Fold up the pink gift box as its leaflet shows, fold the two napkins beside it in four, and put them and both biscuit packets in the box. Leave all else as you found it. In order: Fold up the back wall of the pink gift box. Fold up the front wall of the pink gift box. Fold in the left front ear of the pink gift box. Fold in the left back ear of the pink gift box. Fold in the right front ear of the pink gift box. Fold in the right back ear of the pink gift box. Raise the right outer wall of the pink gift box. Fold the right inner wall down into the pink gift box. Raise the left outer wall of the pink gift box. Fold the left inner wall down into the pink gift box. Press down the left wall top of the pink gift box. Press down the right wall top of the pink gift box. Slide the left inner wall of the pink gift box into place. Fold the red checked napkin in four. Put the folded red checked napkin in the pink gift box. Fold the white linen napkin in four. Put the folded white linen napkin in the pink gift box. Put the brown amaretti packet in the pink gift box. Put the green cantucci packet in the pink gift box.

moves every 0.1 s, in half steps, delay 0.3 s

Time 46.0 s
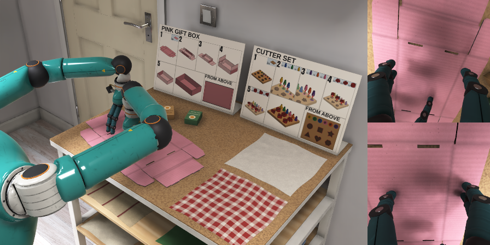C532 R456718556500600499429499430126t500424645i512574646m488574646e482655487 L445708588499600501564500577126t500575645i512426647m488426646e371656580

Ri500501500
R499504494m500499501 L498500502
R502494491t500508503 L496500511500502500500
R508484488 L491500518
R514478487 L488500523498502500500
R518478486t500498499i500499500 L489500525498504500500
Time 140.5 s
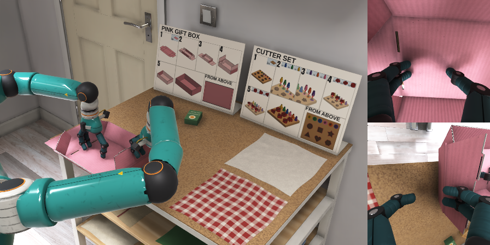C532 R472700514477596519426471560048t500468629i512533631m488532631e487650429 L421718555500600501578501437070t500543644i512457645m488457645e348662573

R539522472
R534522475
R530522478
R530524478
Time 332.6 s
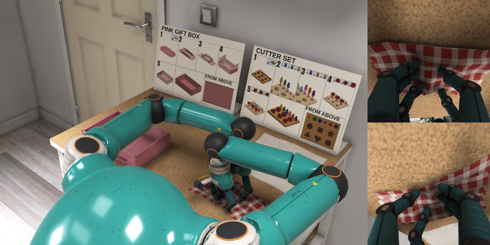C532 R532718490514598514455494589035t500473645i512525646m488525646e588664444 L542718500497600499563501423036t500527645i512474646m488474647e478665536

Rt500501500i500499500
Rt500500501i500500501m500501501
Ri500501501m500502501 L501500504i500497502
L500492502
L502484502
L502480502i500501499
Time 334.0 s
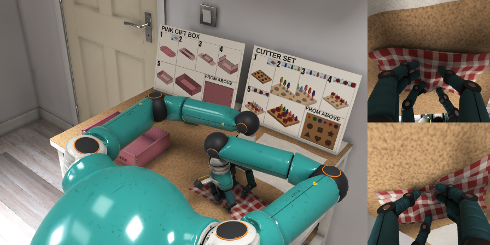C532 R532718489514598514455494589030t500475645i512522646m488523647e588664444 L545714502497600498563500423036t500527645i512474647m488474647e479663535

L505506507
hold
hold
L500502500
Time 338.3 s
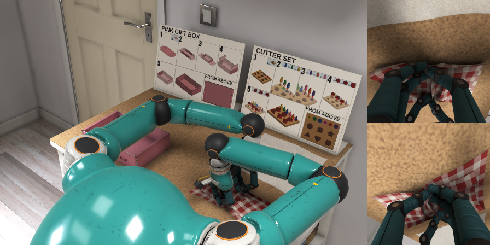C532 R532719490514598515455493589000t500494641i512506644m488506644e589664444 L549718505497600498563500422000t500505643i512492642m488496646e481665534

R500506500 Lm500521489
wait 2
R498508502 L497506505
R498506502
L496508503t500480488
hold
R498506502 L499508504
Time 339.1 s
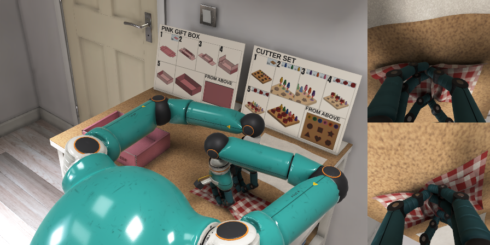C532 R532719490514598515455493589000t500494641i512506643m488506644e588664444 L549718505497600498563500422000t500505643i512492642m488495646e481665534

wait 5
R498502500 L497502505
R498496500 L498496502
R498488500t500516491 L498490502
R500482500 L500484500
R502478500t500511495i500490497m500490496 L502478500i500506497
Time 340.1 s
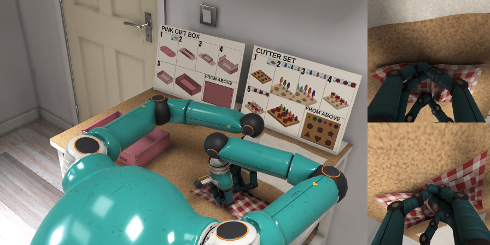C532 R532718490514598514455493589000t500494641i512506644m488506644e588664445 L549718505497600498563500422000t500504643i512492642m488495646e481665534

R500476500t500505498i500495498m500494498 L502474500m500522489
R500478500t500504499i500496499m500496499 L502476500
R500480500m500495498 L500480500
R500484500t500505498 L500486500i500507498
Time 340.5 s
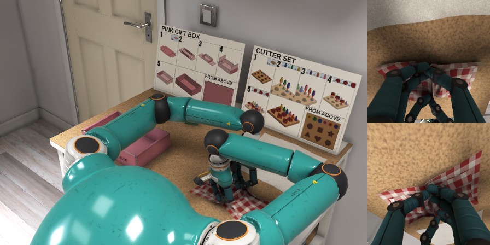C532 R532715490514598514455493589000t500494642i512506644m488506644e588662445 L549715505497600498563500423000t500504643i512492642m488495646e481663534

R500488500i500495498m500494498 L500488500
R500492500
Lt500480488i500507497
Rt500506498
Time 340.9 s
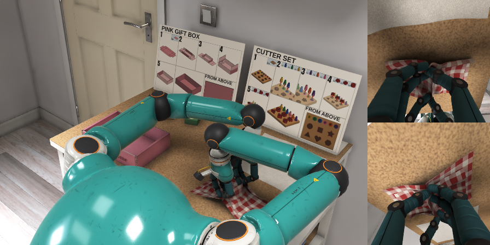C532 R532711490514598514455494589000t500494642i512506645m488506645e588660445 L549710505497600498563500423000t500504643i512492642m488496646e481661534

hold
Ri500494498
hold
Rt500506497m500493497
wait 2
R502494500 L502492500
R502486500 L502484500
R500480500 L500480500
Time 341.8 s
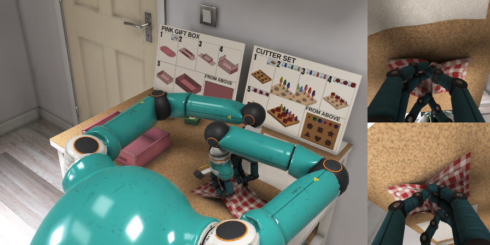C532 R532710490514598514455494589000t500494643i512506645m488506645e588659445 L549710505497600498563500423000t500503643i512492642m488496647e481660534

R500478500498498500500 L500480500500498500500
R500476500 L500476500
R502474500500498502500 L500472500
R502470500 L500470502500498500500
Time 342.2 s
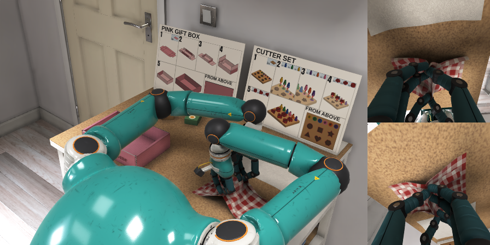C532 R532707490514598514455494589000t500494643i512506645m488506645e588658445 L549706505497600498563500423000t500503643i512492642m488496647e482659534

R500466500498498502500e501464494 L500468502
R500464500e498450492 L500464500e501470496
R500460500498498500500e497460495 L500460500500498500500e499452494
R500458500498498500500e497470495 L500458500500496500500
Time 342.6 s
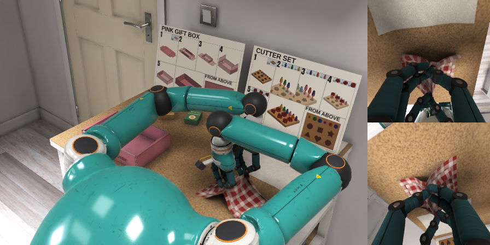C532 R532700490513598514453494588000t500494643i512506645m488506645e588655444 L549700505497600498565500424000t500503643i512492642m488496647e482656533

R500460500498498502500 L498460502
R500458500498498502500e499488496 L498458502500498500500e499468494
R500458500498496502500e495478497 L498460502500496502500e495464493
R498456500498494502500e494460491 L496458503500494500500e495464493
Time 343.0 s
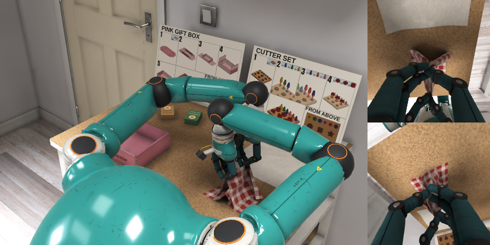C532 R532692490512598513452494588000t500494643i512506645m488506645e587646443 L549691505497600498566500425000t500503643i512492642m488496647e481648532

R496456501496494503500e492452489 L495458503500494500500
R496464501496494503500e493468493 L493466505500494500500
R496466503496494503500 L493466505500494500500e491472496
R494470501496496503500 L491470506500494500500e487468496
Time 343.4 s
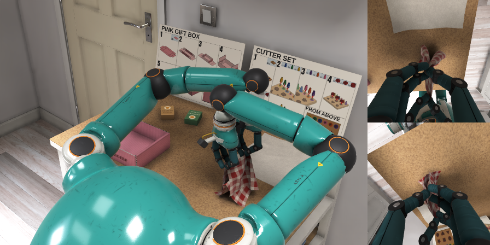C532 R532682490510599512449495586000t500494643i512506645m488506645e587640441 L548682506497600498568500427000t500503643i512492642m488496647e480640531

R494474499496496503500 L491472506500494500500e485476499
R494476501498496502500 L493478505e491482498
R494478501498496502500e493478495 L493482505498496500500
R494480501498496502500e493474493 L493482505
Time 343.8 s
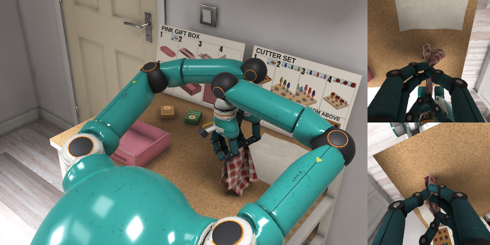C532 R531675490507599510446496584000t500494643i512506645m488506645e585635441 L546675507497600498571500430000t500503643i512492642m488496647e478635530

R496484501e495478493 L495484503500498500500
R498492500t500508497i500493497m500492497e497488496 L498490502
Rt500507497m500493497
hold
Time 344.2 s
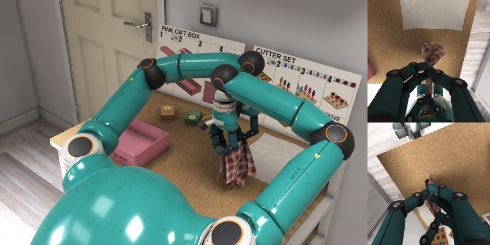C532 R529671490505599509443496582000t500494643i512506645m488506645e583630440 L545671508498600497573500432000t500503643i512492642m488496647e476632530

Rt500509496i500491497m500490496 L500502500
Rt500512494i500489495m500488495
Rt500514493i500487494m500486494
Rt500513493i500488494m500488494
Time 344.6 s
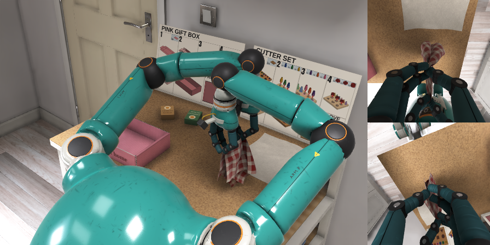C532 R529670491505600508444496582000t500494643i512506645m488506646e583629440 L544670508497600497573500432000t500503643i512492642m488496647e476631530

Rt500515492i500487494m500486493
Rt500517490i500485492m500484492
Rt500519489i500483492m500483491
Rt500520488i500483491m500482490
Ri500483491
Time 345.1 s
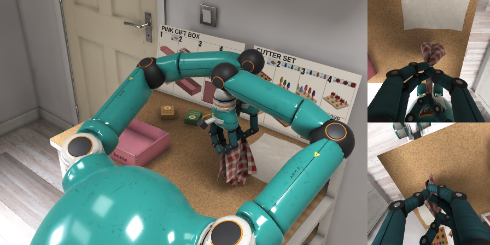C532 R529670491505600508443496582000t500494643i512506645m488506646e583629440 L544670508497600497573500432000t500503643i512492642m488496647e476631530

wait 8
B501501501
B504505504
B509513508
B514520513
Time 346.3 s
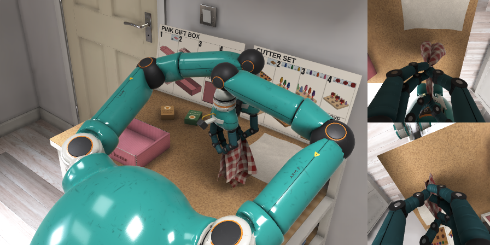C532 R529670491505600508443496582000t500495643i512505645m488506646e583629440 L544670508497600497573500432000t500503643i512492642m488496647e476631530

B518526517
B522531520
B523532521
B522532521
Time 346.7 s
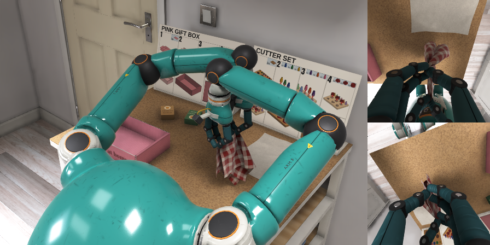C532 R525670500505599509441496581000t500495643i512505645m488506646e581629448 L539670517497600497575500434000t500503643i512492642m488496647e472631536

B520529519
B518525516
B513518512
B508511508
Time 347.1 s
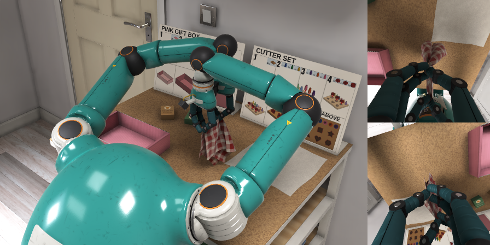C532 R514670520504600509436496577000t500495643i512505645m488506646e574629471 L528671538498600497579500439000t500503643i512492642m488496647e459631552

hold
hold
hold
hold
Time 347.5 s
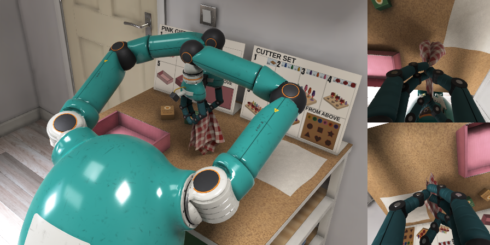C532 R508670530504600509434496575000t500495643i512505645m488506646e568629486 L521671549498600496581500442000t500503643i512492642m488496647e451631562

hold
hold
hold
hold
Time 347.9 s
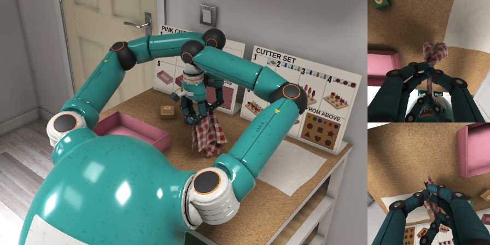C532 R509670529504600509434496575000t500495643i512505645m488506646e568629485 L522670548498600497581500442000t500503643i512492642m488496647e451631562

R500500500 L500500500
hold
hold
hold
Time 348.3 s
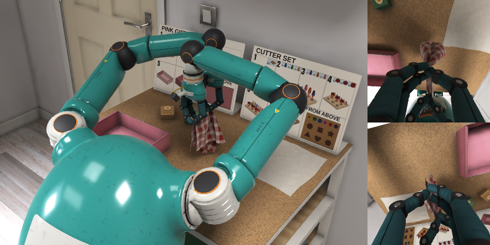C532 R509670529504600509434496575000t500495643i512505645m488506646e568629486 L522670548498600497581500442000t500503643i512492642m488496647e451631562

hold
hold
hold
hold
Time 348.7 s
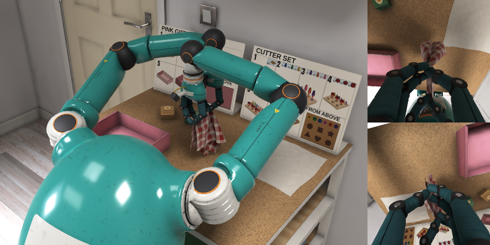C532 R509670529504600509434496575000t500495643i512505645m488506646e568629486 L522670548498600497581500442000t500503643i512492642m488496647e451631562

hold
hold
hold
hold
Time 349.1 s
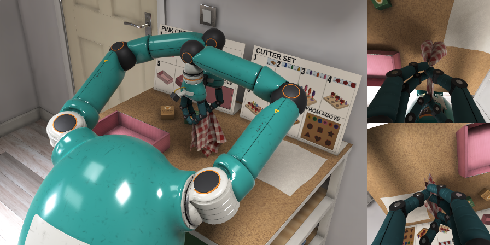C532 R509670529504600509434496575000t500495643i512505645m488506646e568629486 L522670548498600497581500442000t500503643i512492642m488496647e451631562

hold
hold
hold
hold
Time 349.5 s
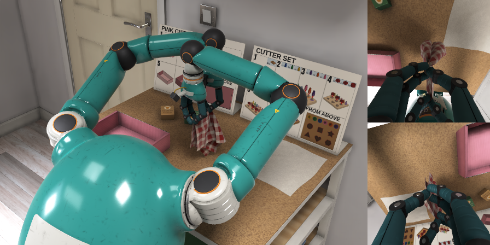C532 R509670529504600509434496575000t500495643i512505645m488506646e568629486 L522670548498600497581500442000t500503643i512492642m488496647e451631562

hold
hold
hold
hold
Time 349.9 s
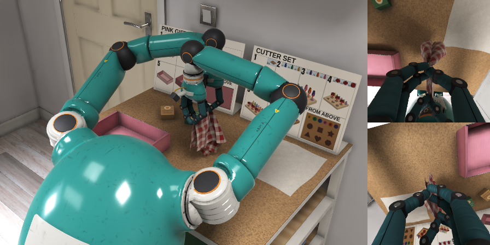C532 R509670529504600509434496575000t500495643i512505645m488506646e568629486 L522670548498600497581500442000t500503643i512492642m488496647e451631562

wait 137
R491504496 L491504498
R480506494 L480506494
R476506493t500518490i500485492m500484492 L476506493
R476508493t500512494i500489495m500488495 L474508493
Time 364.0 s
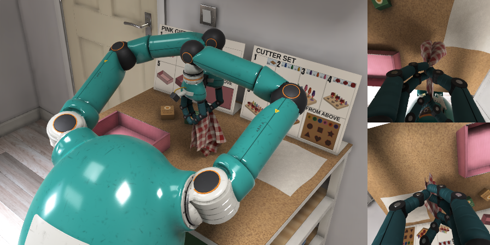C532 R509670529504600509434496575000t500495643i512505645m488506646e568629486 L522670548498600497581500442000t500503643i512492642m488496647e451631562

R474508493t500507497i500493497m500492497 L474508493
R472510493 L472508493
R470510494 L470510494
R469510496 L468512494
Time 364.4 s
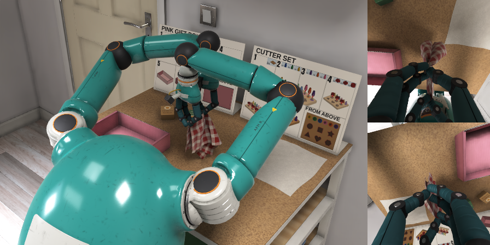C532 R504671528504599509434496575000t500495643i512505645m488506646e566629487 L517672546498600497581500441000t500503643i512492642m488496647e447632564

R467512496 L466512495
R463514497 L463512497
R461514500 L459512500
R458514502 L458514502
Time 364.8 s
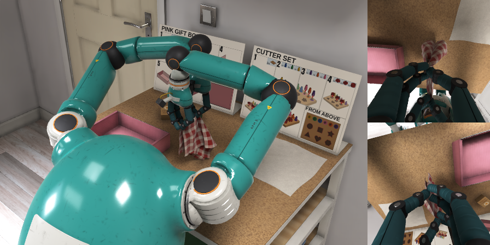C532 R498674526504599509434496575000t500494644i512505646m488506646e562629490 L511674545498600497581500442000t500503643i512492642m488496647e441632566

R454514505 L456516505
R453516507t500508496 L454516505
R451518510e459498520 L451516508
R449518512 L447518513
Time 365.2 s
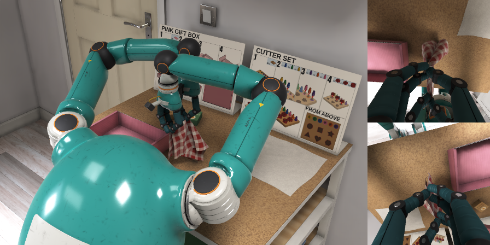C532 R489677526504600509434496575000t500494644i512505646m488506646e556629495 L502677545498600497581500442000t500503643i512492642m488496647e433634568

R449518518 L449518518
R449518522 L449518522
R452518526 L452516526
R453516530 L453516528e444508497
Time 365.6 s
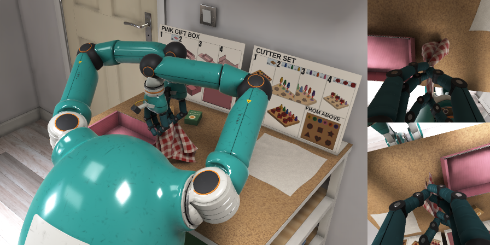C532 R479680528504600509434496575000t500494644i512505646m488506646e547629499 L491681547498600497581500442000t500503643i512492642m488496647e422636570

R455516529 L455516529e444502493
R455516529 L455516529
R457516529 L457516529
R461518528 L461518528
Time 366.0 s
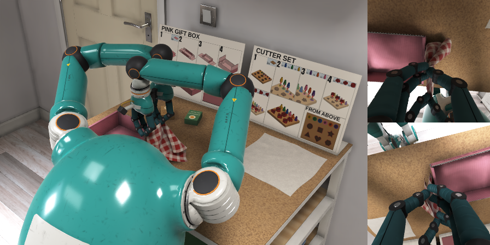C532 R468684534504600509434496575000t500494644i512505646m488506646e536631504 L481685552498600497581500442000t500503643i512492642m488496647e409639570

R465518527 L463518528
R467518529e458504504 L467518527
R471518526e462506504 L470518524
R474518524 L474518524
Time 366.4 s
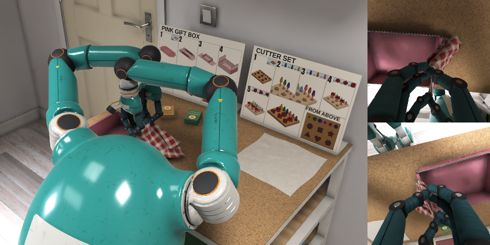C532 R458688540504600508434497575000t500494644i512505646m488506646e525634507 L471688558498600497581500442000t500503643i512492642m488496647e398640568

R478520521 L478520521
R479520518 L479520518
R483520516 L481518516
R485518515502500500500 L483516516
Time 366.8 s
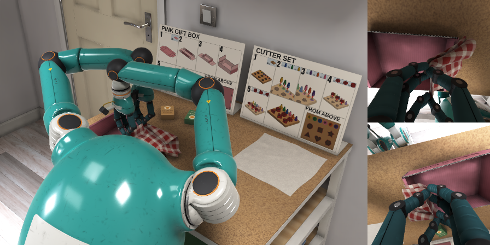C532 R452692545504600508434497575000t500494644i512505646m488506646e517637508 L464692564498600497581500442000t500503643i512492642m488496647e391642566

R487516515 L484518513
R486518513 L486518513
R488518511 L488516511
R487516509 L490516510
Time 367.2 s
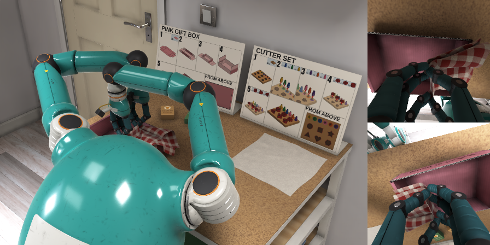C532 R448696549504600509434496575000t500494644i512505646m488506646e511640508 L460696568498600497581500442000t500503643i512492642m488496647e387643565

R493510505 L493510505
hold
L500500500
hold
